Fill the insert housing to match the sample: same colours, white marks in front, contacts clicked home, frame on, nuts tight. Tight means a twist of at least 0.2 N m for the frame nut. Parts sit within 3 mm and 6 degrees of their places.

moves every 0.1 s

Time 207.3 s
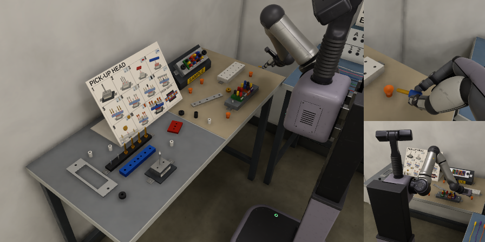C541 R605719613450581531552500585002t512527605i513546606m505537557r492535550e585628548

R480493480487502479500e486484450
R479496479486502478500e491487455
R479498478486502478500
R478498478486502478500
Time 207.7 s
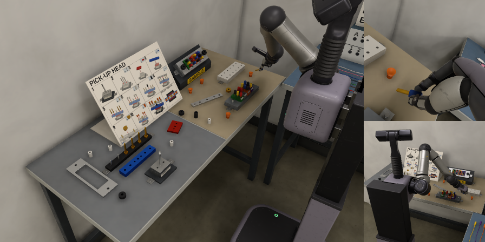C541 R599719606471594518554500584002t512527605i513546606m505537557r492535550e582623533

R478498478486502478500
R478497478486502479500
R478498478486501479500t502510497
R478498478485501479500t502511497
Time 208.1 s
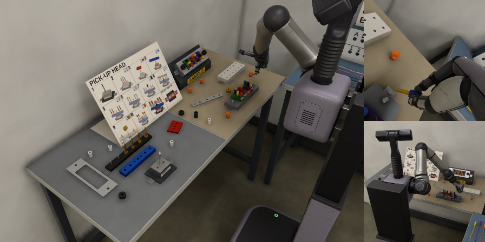C541 R593719599495600504556500583002t512527605i513546606m505537557r492535550e583620526

R478499478485501479500i501493498m500500499r500500499e505496506
R478499478485502479500t502512497m500500498r500501499e504499512
R479500479485502479500r500501498
R479500479485502479500e498507517
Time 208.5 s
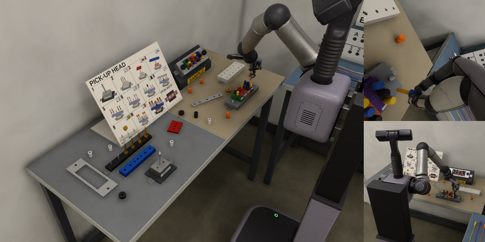C541 R588719592515598490557500582001t513528605i513546606m505537555r492535549e584620528

R478500479485502479500m500500499e497510521
R478500478485502479500
R479500479485502480500
R479501478484502480500
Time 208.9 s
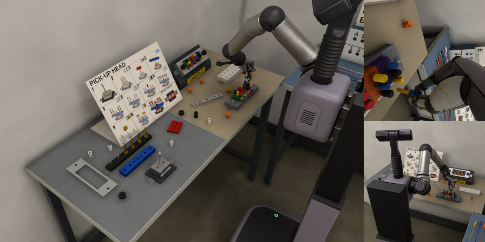C541 R581719584539588472558499581001t513528605i513546606m505537554r492536548e582624534

R480503479485502480500
R482508480486502482500t502510497i501494498
R485514484488501485500t502509497i501495498m500500501r500500501
R490521489492501490500m500500502r500499502
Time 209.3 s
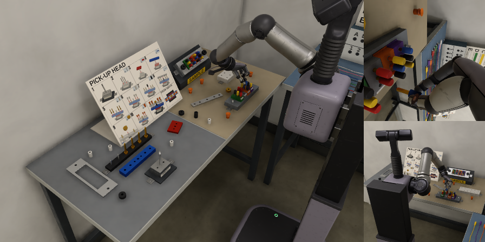C541 R576721578555573460560500580002t513527605i514546606m505537555r492536549e576633538

R495523494
R499518496t501509498
hold
hold
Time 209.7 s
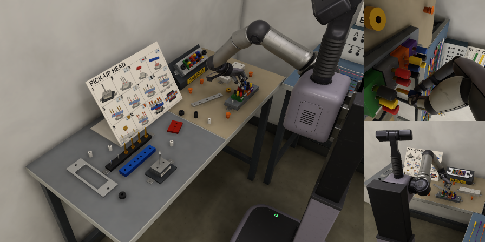C541 R575726577557571458560500580002t513527605i514546606m505537556r492535550e573639540

R500500499
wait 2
R501499500502500501500
R501498502505499502500
hold
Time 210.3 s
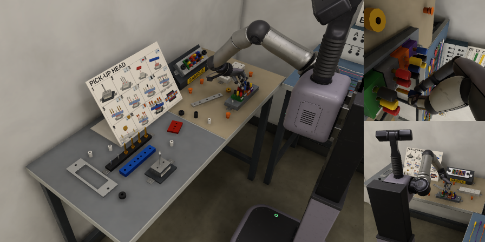C541 R575727577556572459560499580002t513527605i514546606m505537556r492535550e573639539

R501498501504499501500
hold
hold
hold
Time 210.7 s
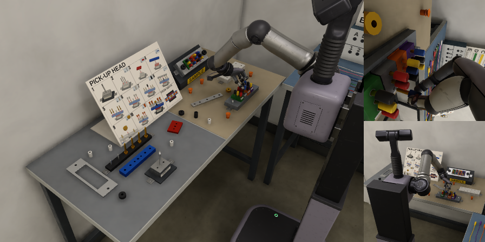C541 R575726578556574462559497580002t513527605i514546606m505537556r492535550e573638538

R500501499
R500503499
R500506499
R500508499
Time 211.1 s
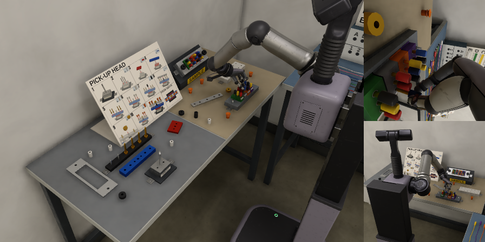C541 R575728578556574462559497580002t513527605i514546606m505537556r492535550e573639538

hold
hold
hold
hold
Rt501507498i501497499m500500501
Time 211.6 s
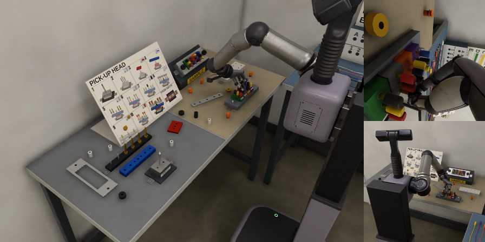C541 R575729578556574462559497580002t513527605i514546606m505537556r492535550e572640539

Rt500503500i500499500m500500501
Rt500499500i500501500m500500499
Rt500498500i499502501m500500499
Rt500497499i499504500
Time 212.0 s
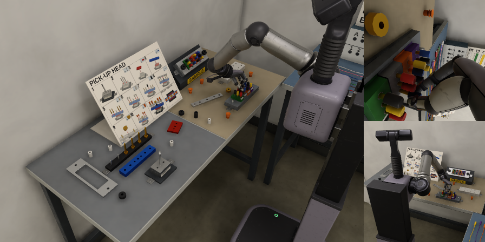C541 R575729578556574462559497580005t513524606i514546606m505537556r492535550e572640539

Rt500496499i499505500
Rt500493499i499511499m500500503r500499502
Rt500497499i499509499m500500502r500499504
Rt500501500i500506500m500500502
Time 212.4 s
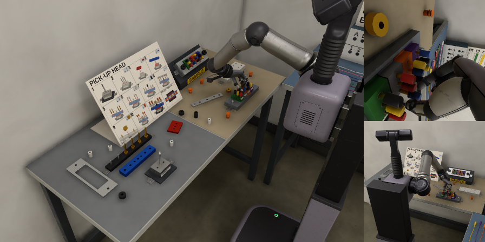C541 R575729578556574462559497580013t513520605i513553606m505537558r492534551e572640539

Rt500503500i500501500m500500502r500500503
hold
Rm500500502
Rm500500502r500500501
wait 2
R500499498m500500501
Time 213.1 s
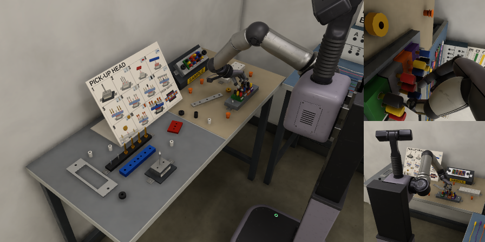C541 R575729578556574462559497580012t513522605i513557606m506537561r492534555e572640539

R499498497501500501500t500499500i500501500
R500496496504500506500e505488497
R501494496508500511500e511477496
R503492496511500516500e515470495
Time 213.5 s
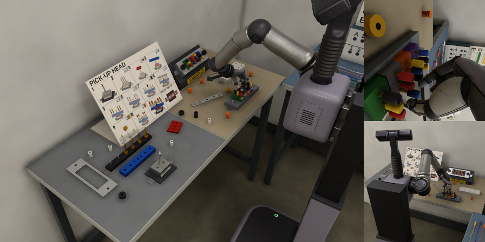C541 R575728577552577464560497580013t513521605i513557606m506537562r492534556e573637538

R503492496512500518500e516468490
R503492496513500519500e515470485
R503492496513500519500e516472484
R503491496513500519500e517473485
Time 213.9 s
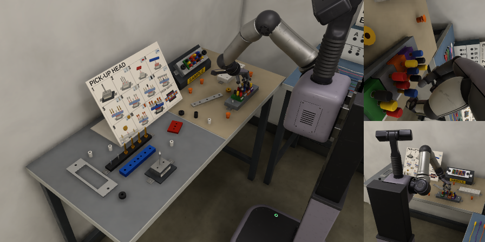C541 R575726577533592478560498580013t513521605i513557606m506537562r492534556e578627534

R504491497513500518500e518474487
R504492497513500519500e518476487
R503493496513500519500e516479486
R503493496513500518500e514482485
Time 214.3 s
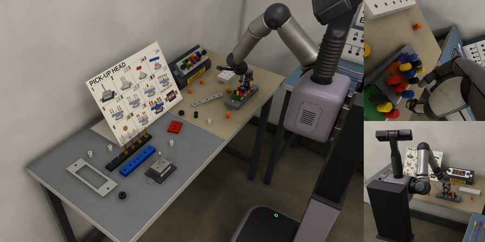C541 R576724577515598490560499580013t513521605i513557606m506537562r492534556e584620530

R503494496512500516500e511486484
R502496497508500511500
hold
hold
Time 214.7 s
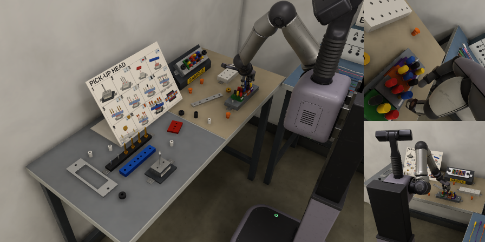C541 R576723576500600500560500580013t513521605i513557606m506537562r492534556e587616526

R500499499
hold
hold
R501506499e498503504
R501512500501499501500e495506508
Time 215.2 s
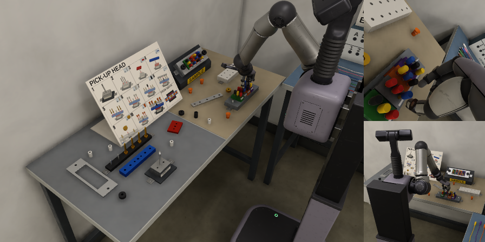C541 R576723576500600500560500580013t513521605i513557606m506537562r492534556e587616526

R501517500
R500517500
R500512499
hold
